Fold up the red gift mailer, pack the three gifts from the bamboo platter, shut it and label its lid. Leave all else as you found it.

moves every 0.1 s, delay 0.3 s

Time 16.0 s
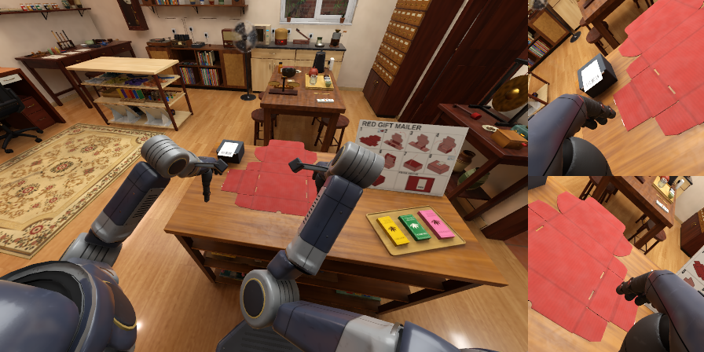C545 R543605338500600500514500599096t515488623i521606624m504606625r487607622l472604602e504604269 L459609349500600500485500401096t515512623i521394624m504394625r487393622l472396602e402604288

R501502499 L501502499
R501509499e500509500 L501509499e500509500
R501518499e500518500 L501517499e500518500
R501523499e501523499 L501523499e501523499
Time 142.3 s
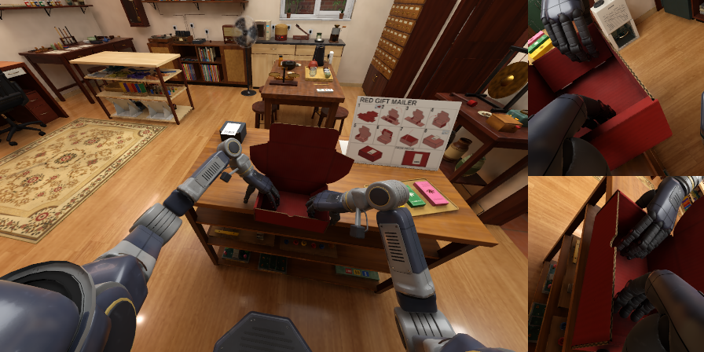C545 R550632330506600508413501550042t515519624i521574625m504578625r488579621l473574609e587625257 L498639351498599483403503525096t516512623i521395624m504394625r487393622l472395602e432605309

R504503502499491503500t500510498i500494499r500499500l500497500
R504504502498492503500t500511498i500492499m500495499r500498500l500497500
R504503502499493503500t500511498i500492499m500495499l500497500
R504502503500494503500t500511498i500491499m501495499r500498500l500497500
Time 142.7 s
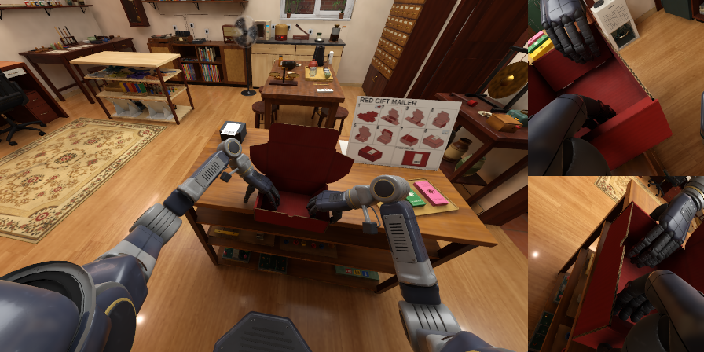C545 R551633331500600506406498534032t516524624i521570625m504573625r488579621l473571609e589623260 L498639351498599483403503525096t516512623i521395624m504394625r487393622l472395602e432605309

R504502503501497503500t500512497i499491498m501495499r500498500l500497500
R504501502t499512497i499490497m500495499r500498500l500497500
R504501502500501502500t499513497i499489497m500494499r500498500l500497500
R504501503500501502500t499513496i500487496r500498500
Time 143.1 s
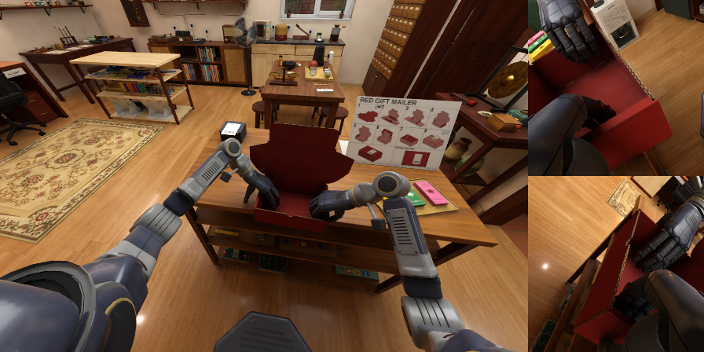C545 R552634331496600505403495525022t517530623i521566625m504568625r488577621l473568609e590622261 L498639351498599483403503525096t516512623i521395624m504394625r487393622l472395602e432605309

R503501503501501504500t499514495i500486496m500493498r500497500l500498500
R503501502502501506500t499516495i499485496m500492498l500498500
R503501501503501507500r500497500l500498499
R504500502503501508500t499518494i499485495m500492497r500497500l500497499e500503492
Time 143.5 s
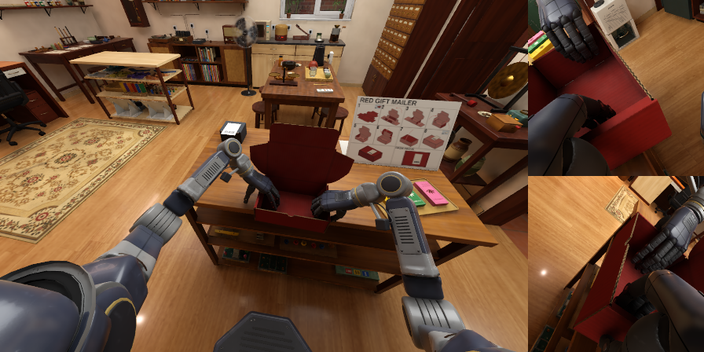C545 R553634332492600505403491524019t517532623i522566625m504567625r488574621l473565610e590622260 L498639351498599483403503525096t516512623i521395624m504393625r487393622l472395602e432605309

R504500502502501509500t499520493i499483494m500491496
R504501501502501509500m500490496r500497499l501498500 Lm500510503
R503500501502501508500t499521492i499483494r500497499
R503500502502501505500
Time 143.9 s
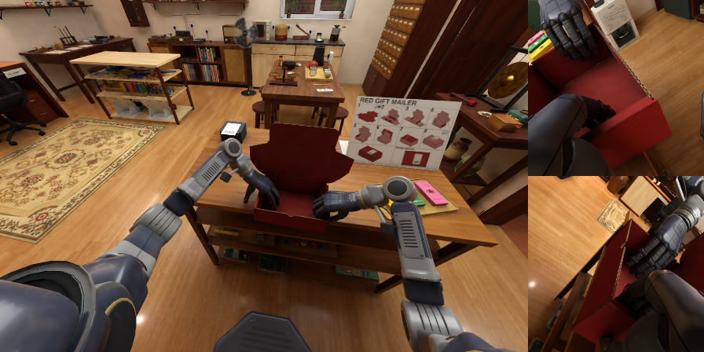C545 R553634332480598509405479523018t517532623i521565625m504566625r488570621l473565609e590624257 L498639351498599483403503525096t516512623i521395624m504393625r487393622l472395602e432604309

R502500502501501503500t499523491i499482493m501490496r500498500l501496499
hold
Rt499524491i499480493m501489496r500498500
Rt500525490r500497500
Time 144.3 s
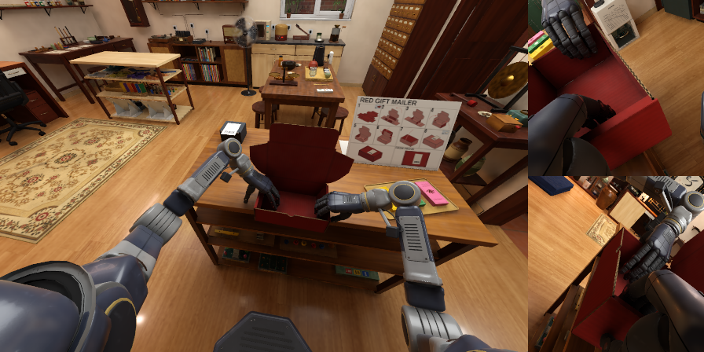C545 R554634332472595510407470522017t517533622i521565625m504566625r488568621l473566610e588625256 L498639351498599483403503525096t516512623i521395624m504393625r487393622l472395602e432605309

hold
Rt500527489i499479492m500488495r500497499
Rt500528488r500496499 Lm500510503
hold
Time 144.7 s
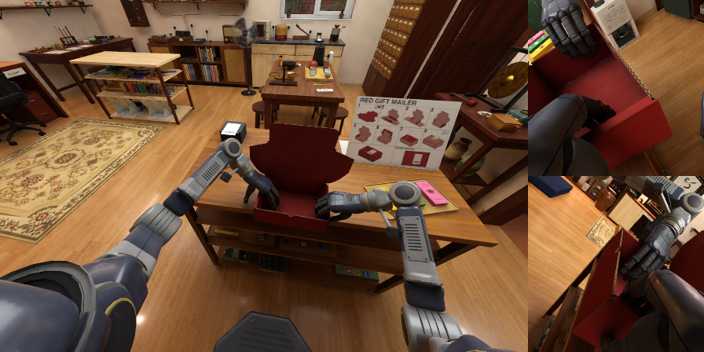C545 R554634332471595510407470522017t517533623i521564625m505565625r488567621l473566609e589625256 L498639351498599483403503525096t516512623i521395624m504393625r487393622l472395602e432605309

Rt500530487i499479491
hold
Rt500530485m500490495r500497500
R500500502t501533484i500479491m500488495l500496499
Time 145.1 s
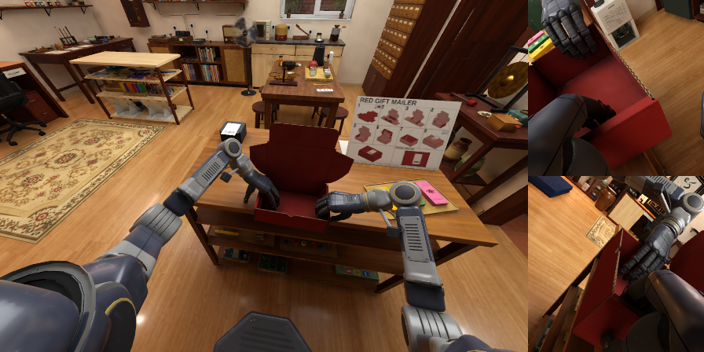C545 R554634332471595510407470522013t517534623i521562625m504563625r488565621l473565609e588625256 L498639351498599483403503525096t516512623i521395624m504394625r487393622l472395602e432605309

Rt501533484i500479491r500497499
Ri501483493m501492498r500497499
hold
hold
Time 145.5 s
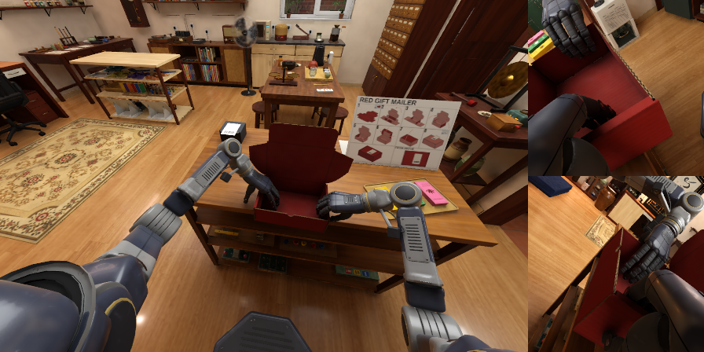C545 R554635332471595510407470523004t516538622i519556623m504558622r488562621l473564609e588625256 L498639351498599483403502525096t516512623i521395624m504394625r487393622l472395602e431604309

hold
Lm500508503
hold
Rm500491496r500498500l500496500
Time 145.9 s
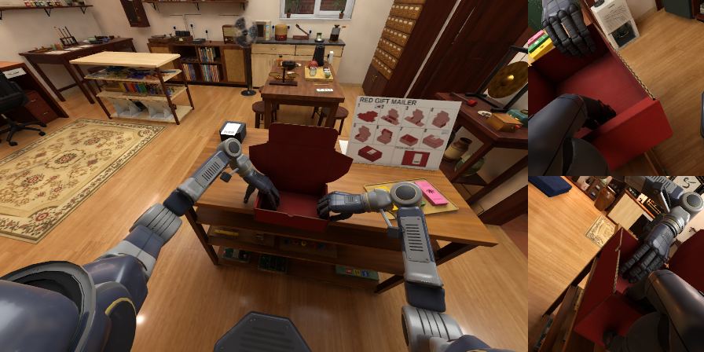C545 R554634332471595511407470523004t516537622i520556624m504557624r488560621l473563609e588625256 L498639351498599483403502525096t516512623i521395624m504394625r487393622l472395602e431605309

hold
Lm500508504
Rt501531484r500497499l500495499
hold
Lm500508503
hold
Lm500508503
hold
Lm499507503
hold
hold
Lm500507502
Ri500485493m500491495r501496499l500495499
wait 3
Rt500531484i497486494l501495499
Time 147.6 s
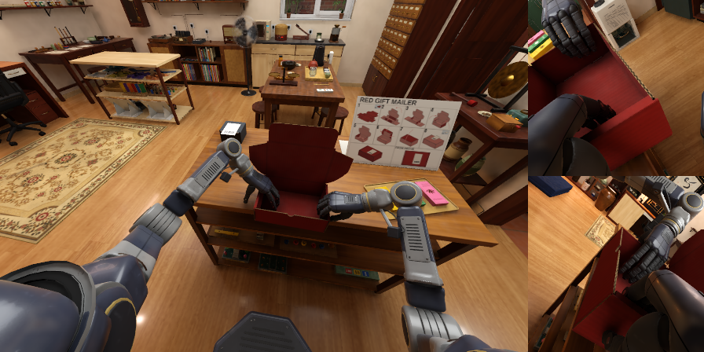C545 R554634332471595510407470522004t516537622i522556624m504557623r488559620l473563609e588625256 L498639351498599483403502525096t516512623i521395624m504394625r487393622l472395602e431605309

hold
hold
hold
hold
hold
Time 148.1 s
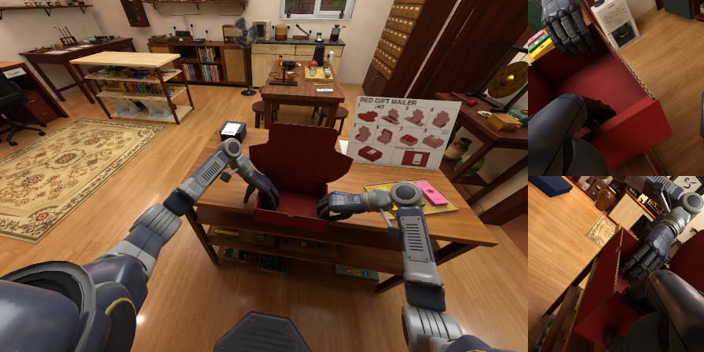C545 R554634332471595510407470522004t515537622i520556624m504557623r488559620l473562609e588625256 L498639351498599483403502525096t516512623i521395624m504394625r487393622l472395602e431605309

hold
hold
Lm500506503
hold
Rm501490494r500496498
hold
hold
hold
hold
hold
Lm500507504
hold
hold
hold
hold
hold
Lm500506502
Rt501530485l502495499
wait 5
Lm500507503
hold
hold
hold
hold
R500499502501501503500
R501499503502500504500i500487494m501489493l501495499
hold
R500499503501502502500
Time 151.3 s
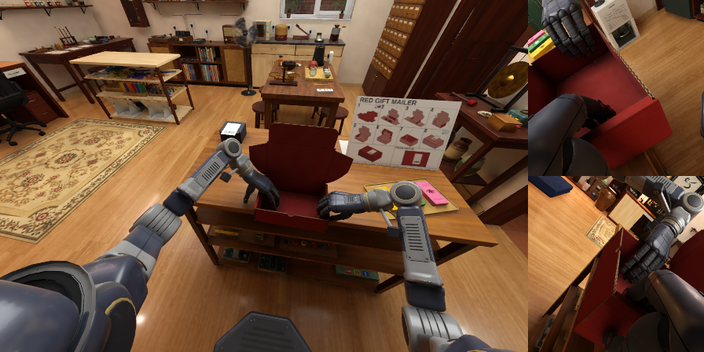C545 R554634332471595510407470522004t515537623i520555624m504557623r488559620l473562609e588625256 L498639351498599483403502525096t516512623i521395624m504393625r487393622l472395602e431605309

R500499503
hold
hold
Ri498488495m499489493r500495498
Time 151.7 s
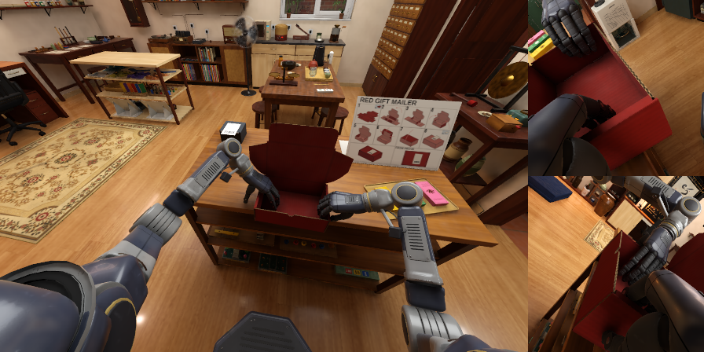C545 R554634332468594511408467521004t516537623i522556624m506557623r488559620l473562609e588625256 L498639351498599483403502524096t516512623i521395624m504393625r487393622l472395602e431605309

hold
hold
hold
Ri500487494
hold
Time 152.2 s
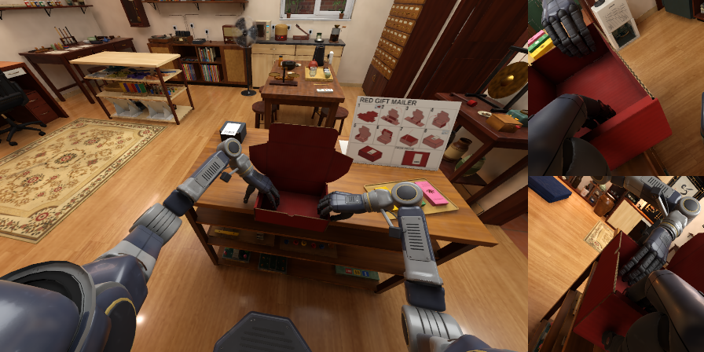C545 R554634332468594511408467520004t516537623i521556624m503557623r488558620l473562610e589625256 L498639351498599483403502524096t516512623i521395624m504393625r487393622l472395602e431605309

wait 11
Ri499488495r501494497l500495499
hold
hold
Rr500495498l501494498
hold
hold
hold
hold
Lm500508502
hold
hold
hold
hold
Lm501507504
hold
hold
hold
Rt500530485m501488492r501494497l500495499
Lm500508503
hold
hold
hold
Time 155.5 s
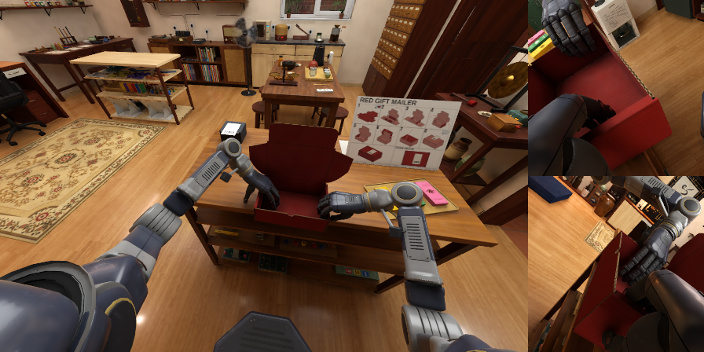C545 R554634332468594510408467520004t515537623i520555624m502557623r488558620l472562609e589625256 L498639351498599483403502524096t516512623i521395624m504393625r487393622l472395602e431604309

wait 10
Lm501509503
hold
hold
hold
hold
hold
hold
Lm500508504
Rt500530485i500489495m502487492l501494499
hold
hold
hold
Rt500531485i499490496l501494498
Lm501509503
hold
R500499503499501500500 Lm501509502
R500499504494499496500
R499499504490498493500
R499500503488497492500
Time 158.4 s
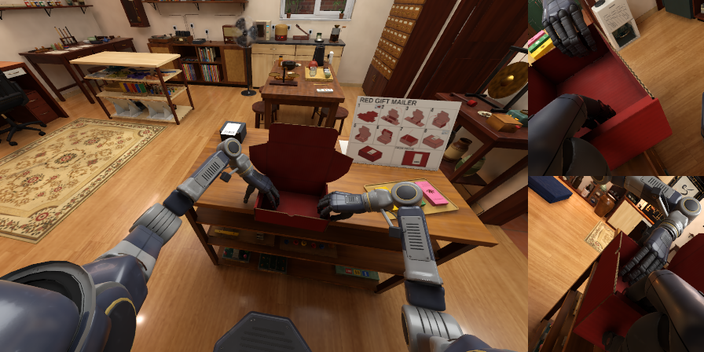C545 R554634332468594510408467520004t515536623i521555624m501556622r488558620l472562609e589625256 L498639351498599483403503524096t516512623i521395624m504393626r487393622l472395602e431605309

R499501503488496492500
R499503503487496493500 Lm500508503
R499504502487496495500i499488495m503488493r501497499l499499500
R500505502486496496500
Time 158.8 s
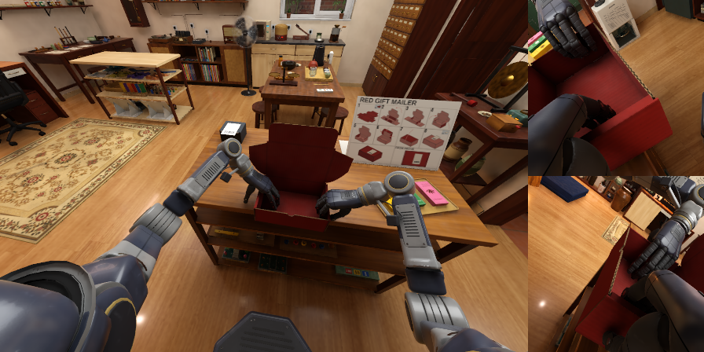C545 R554634332478597494404480518004t515537623i521556624m502555621r488556618l473558608e593618266 L498639351498599483403502524096t516512623i521395624m504394625r487393622l472395602e431605309

R500507502486496498500l500501501e501484520
R499509502486496499500e503483519
R500511502486496499500e501483519
R500514503485496500500e494485521
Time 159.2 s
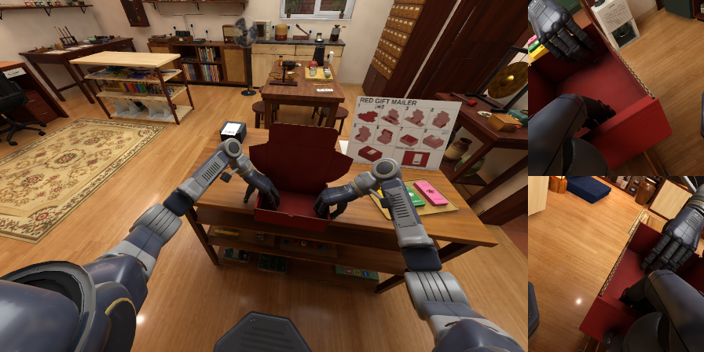C545 R554635332486596476402489514003t515537623i520556624m502555620r488555618l473556608e594613273 L498639351498599483403502524096t516512623i521395624m504393625r487393622l472395602e432605309

R500516502486497501500t505534480i500482491m503497501r500502502e491490518
R500514501492499500500
hold
Rt501533481i492483492m500495499r500499500
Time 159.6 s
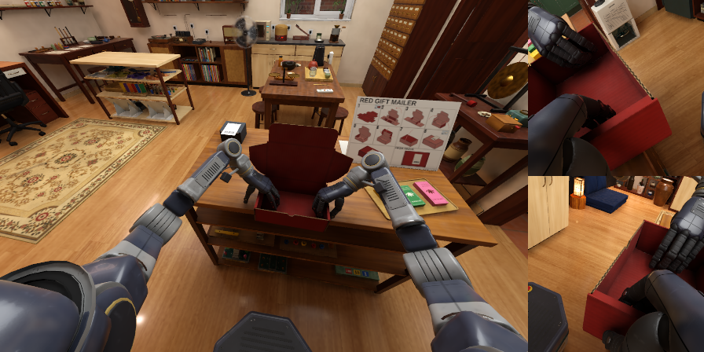C545 R554636333488588454401490508003t516538622i521557624m502554619r488554618l473557609e593604284 L498639351498599483403502524096t516512623i521395624m504393625r487393622l472395602e432605309

Lm501509504
hold
hold
hold
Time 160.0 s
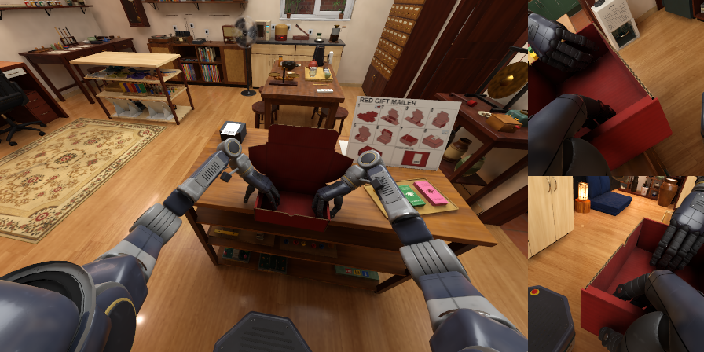C545 R555636334489588454401491508003t521539622i527558624m504555622r488556620l473557609e593603284 L498639351498599483403502524096t516512623i521395624m504393625r487393622l472395602e432605309

hold
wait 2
Lm501509503
hold
hold
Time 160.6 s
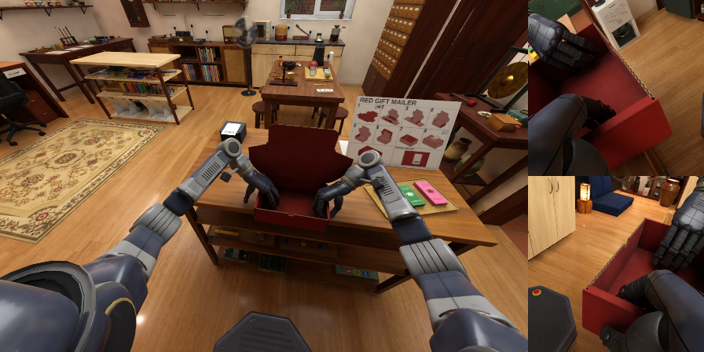C545 R555636334489588454401491507003t520539621i525558624m504556623r488555619l473557609e593603284 L498639351498599483403502524096t516512623i521395624m504394625r487393622l472395602e432604309

hold
Lm501508502
hold
hold
hold
hold
hold
hold
hold
Lm501508504
hold
hold
hold
Lm501509503
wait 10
Lm501509502
hold
hold
Lm501508503
hold
hold
hold
hold
hold
hold
hold
Lm501509504
hold
hold
hold
hold
hold
hold
hold
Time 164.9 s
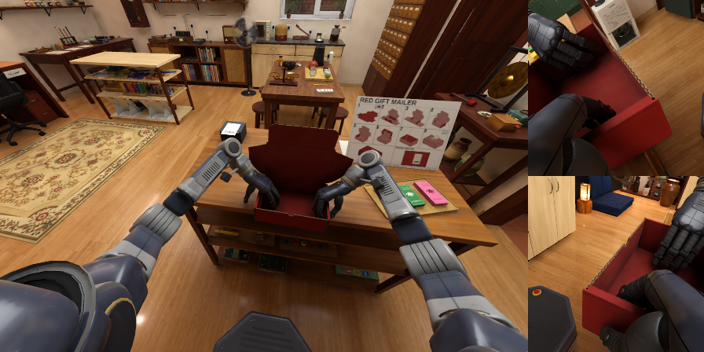C545 R555636334489588454401491507003t520539621i525558624m504556623r488555619l473557609e593603284 L498639351498599483403502524096t516512623i521395624m504394625r487393622l472395602e432604309

hold
hold
hold
hold
hold
hold
hold
Lm501509503
hold
hold
hold
hold
Lm501508502
hold
hold
hold
hold
hold
Lm502508504
hold
hold
Lm501509503
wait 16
Lm500508503
hold
R499508498497501500500 L498510497499502505500
R499505499498501500500 L499507498499501504500
R499502500499501500500 L499504498500500502500
R499499501500502500500 L499502499500500501500e498497501
L499501499
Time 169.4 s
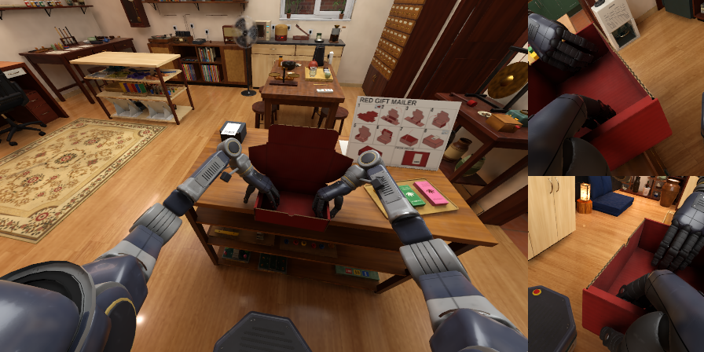C545 R555636333489588454401491507003t520539621i525558624m504556623r488555620l473557609e593603284 L498639351499599483403503525096t516512623i521395624m504394626r487393622l472395602e431605309

Lm501504501
Lm500503500
Lm500502499
Lm500501499
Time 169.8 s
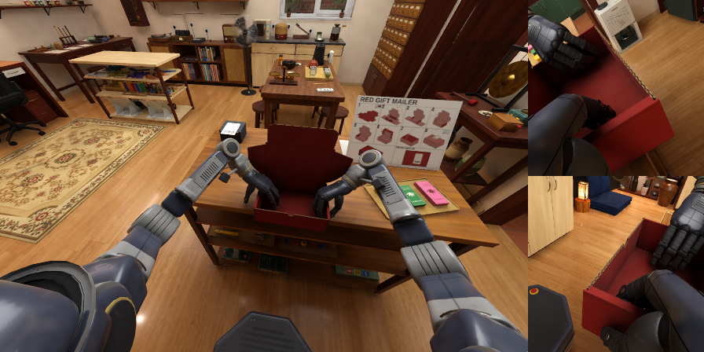C545 R554636333488588455401491508003t520539621i525558625m504556623r488556620l473557609e593604282 L498639350500599483403504524096t516512623i521395624m504398627r487393622l472395602e430604307

Lm500500499
hold
R499500498 Lm501499500
hold
Lm501498500
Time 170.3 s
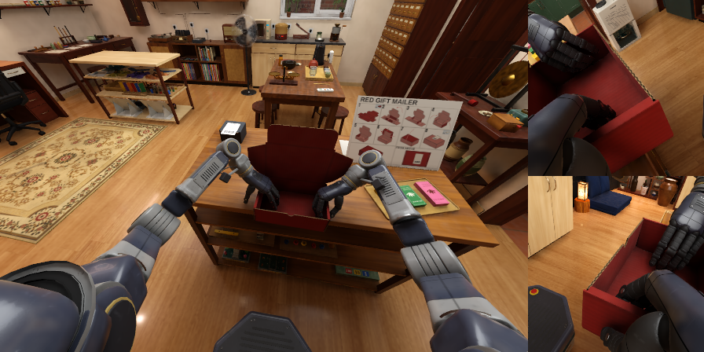C545 R554636333488588455401491508003t520539621i525558625m504556623r488556620l473557609e593604282 L498639350499599483403503524096t516512623i521395624m504397626r487393622l472395602e430604307

hold
Lm500498500
Lm500498500
Lm500497500
Ri495481491m501493496r500499500
Lm499497500 B502496504
B508486513
Rt504534481i497477490m501489496r500498499 B515473524
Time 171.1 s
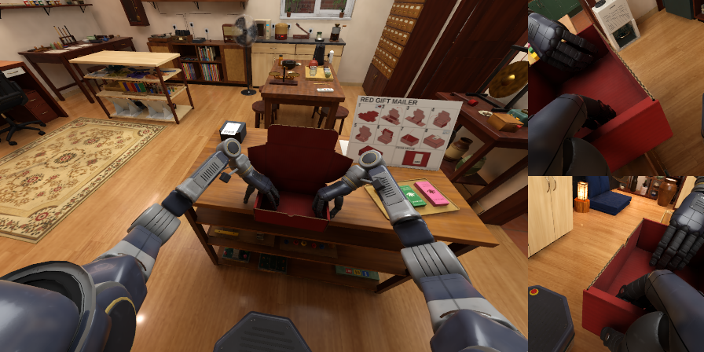C545 R554636333488588455401491508003t519540621i524558625m504556623r488556620l473557609e593604282 L498639350499599483403503524096t516512623i521395624m505394625r487393622l472395602e430604308

B521462534
R505501501500500501500 B526454542
Lm500501500 B529450547
R500501499 Lm500502500 B530449548
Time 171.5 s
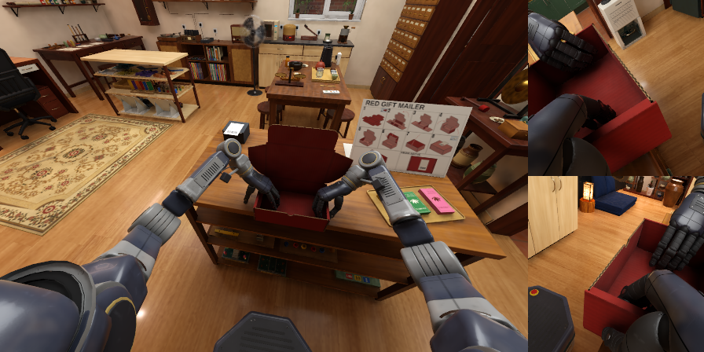C545 R555636333488588455401491508003t519540622i525558625m505556624r488555620l473557609e595604283 L499639350499599483403503525096t516512623i521395624m504392625r487393622l472395602e432604308

B529451546
Lm499502500 B526456541
Lm499502500 B521464533
Lm499503500 B514475524
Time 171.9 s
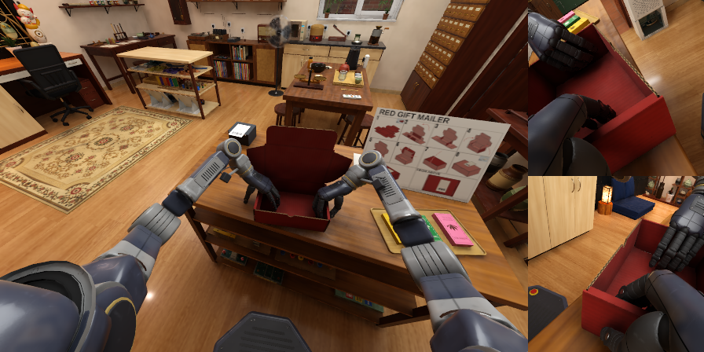C545 R554636333488589455401490508003t520539622i525558625m505556624r488555620l473557609e593604282 L498639350499599483403503524096t516512623i521395624m504392625r487393622l472395602e430604308

B507487513
Lm500503501
Lm500503501
hold
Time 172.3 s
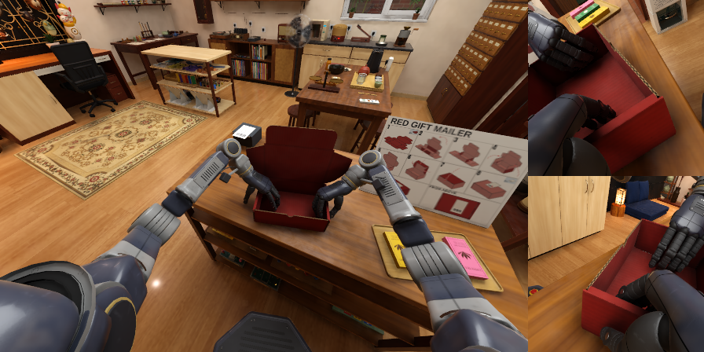C545 R553636333488589455401490508003t520540622i525558625m505556624r488555620l473557609e592604282 L497639350498599483403503524096t516512623i521395624m504393624r487393622l472395602e429604307

Rt503532483i494480492r500499500 Lm500502501
Rt502526487i495484493m499492496r500501501
Rt503529484i497481491m499490495r500500501
Rt503533481i501478490m500489494r500498500
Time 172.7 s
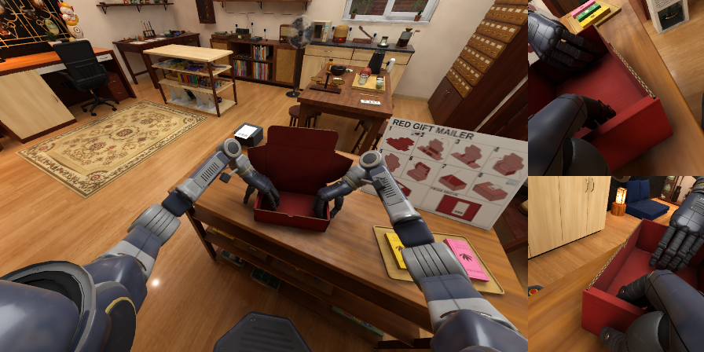C545 R555636333488588455401490508003t520540622i523558625m505556624r488555620l473557609e594604282 L498639350499599483403503524096t516512623i521395624m504395625r487393622l472395602e431604308

Rt504534480r500497499
Ri500477490r500496499 Lm500499500
R500500499500500500500t504534480i501477489r500497499 L500500499500500500500
Ri500477489
Rt502534480i497478490 Lm500499500
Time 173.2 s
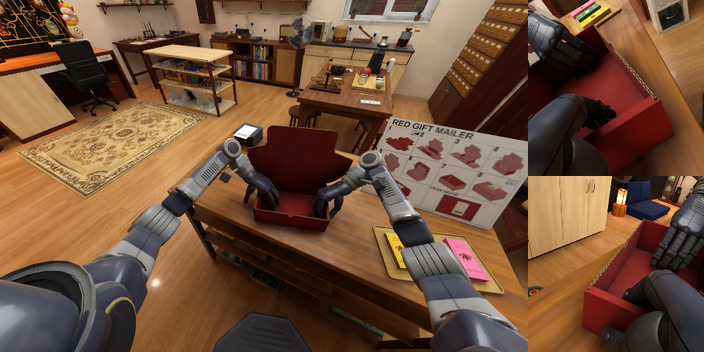C545 R554636333488588455401490508002t519540622i518558625m503556624r488555621l473557609e594604282 L498639350499599483403503524096t516512623i521395624m504395626r487393622l472395602e431604308

L500499499
Lm499498500
Ri502476489
Lm500500499
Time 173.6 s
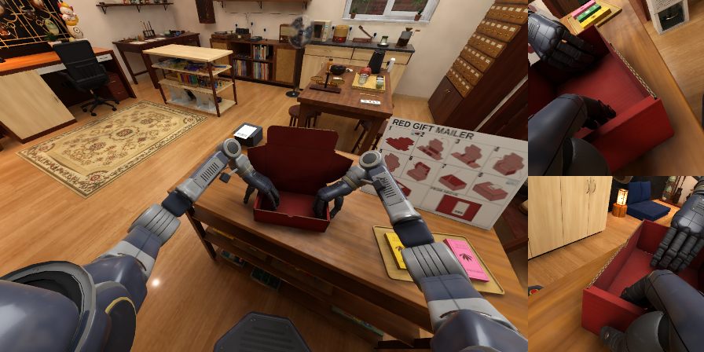C545 R554636332488589455401490507002t520540622i519558625m504556624r488555621l473557609e593604282 L498639350499599483403503524096t516512623i521395624m504394626r487393622l472395602e430604307

hold
hold
Rt502534480i500477489
Lm500500501
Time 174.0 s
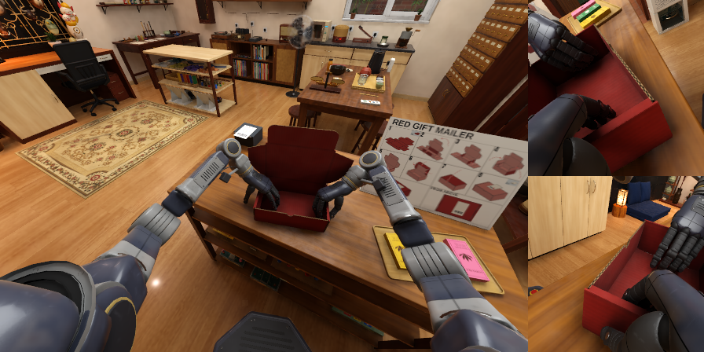C545 R554636332488589455401490507002t520540622i520558625m504556624r488555621l473557609e593604282 L498639350499599483403503524096t516512623i521395624m504394625r487393622l472395602e430604307

hold
hold
hold
hold
hold
hold
hold
Rt501534480r500499500
hold
hold
hold
hold
hold
hold
hold
hold
hold
Rt500534480m501489494
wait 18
Rt499534480r500500501
hold
hold
Rr500497499
hold
hold
hold
hold
hold
hold
hold
hold
hold
R500498500t499529485i500480491m501491496 L500498499t500499501i500501501m500502500r500502500l500501501
R500497499t499513495i501491497m500496498r500499500e503495502 L500497499
R499496499t501500500i501500500m500501500r500501500e505493502 L500496499
R500494499502501499500t501498500i502502500m500502500r500502500l500502500e506495499 L499494497
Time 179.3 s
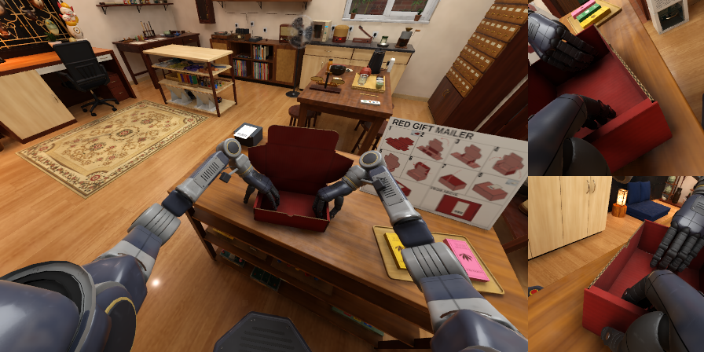C545 R554636332488589455401490507002t519540622i519558625m503556624r487555622l473557609e593604282 L498639350499599483403503524096t516512623i521394624m504394626r487393622l472395602e430604308

R500489497510507497500t500498500i501503500m500503500r500504500l500504500e512506484 L495485489498497499500
R499482495518513495500t500497500i501504500m500504500r500505500l500505500e516515469 L492475481496494497500
R500470493523516494500t498488501i501510500m500510501r500514500l500510501 L490465483500492497500
R504460493525516494500t498480501i501517500m500516501r501517500l498518501 L489459491507490498500
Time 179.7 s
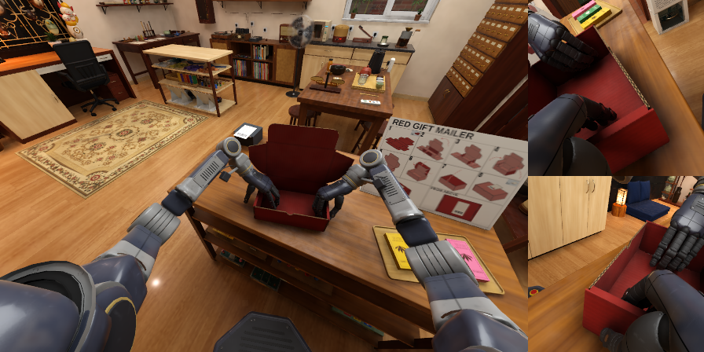C545 R554634333488589456401491508006t519538623i518560625m503558624r487556622l473558609e595602281 L498637350499599483403503524096t516511624i521398625m504396626r488395622l472397603e430604307

R512462493521512495500t497474501i501522500m501518501r501521500l499524500 L486459497514489498500
R519470491516508495500t498472501i501525500m501522501r500524500l499525498 L483462499519488496500
R529482487512503496500t499479500i501518500m501521500r500518500l501518496 L477468500518487492500
R538491481508499497500m500515500r500514499e511501475 L470473500515487487500e480517468
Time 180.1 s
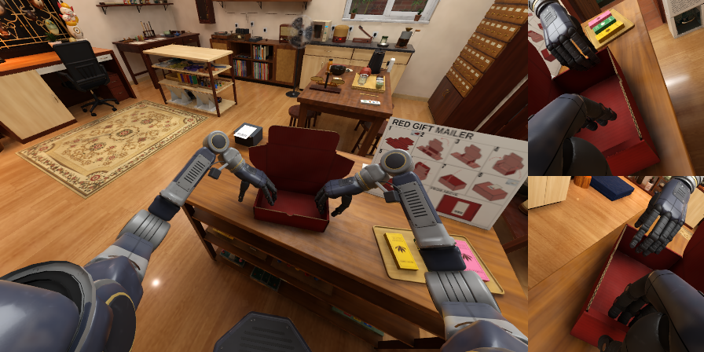C545 R556621332491599493405493529036t517522624i520575625m503572625r487572622l472574610e603609266 L493621345505599488401507511096t516511624i521398625m504396626r488395622l472397603e421606302

R546496475505496497500l501504498e519494469 L464480500513488482500
R553498471504494496500i500501500l500501500e528482461 L463487500510490480500
R556498469503492497500e533471456 L476494500506494486500
R558499468501491497500e529466458
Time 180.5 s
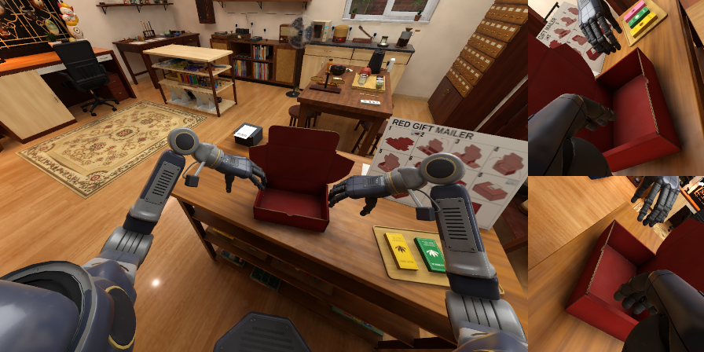C545 R570614326497599510405493531083t516498624i521596626m504596626r487595622l472596606e609609254 L483608346520597516402521494096t516511624i521398625m504396626r488395622l472397603e413614288

R558500467500489497500l500501500e525462463 L500500500
R555500469500487497500e521458468
R535499479500491498500e513470481
R512498492
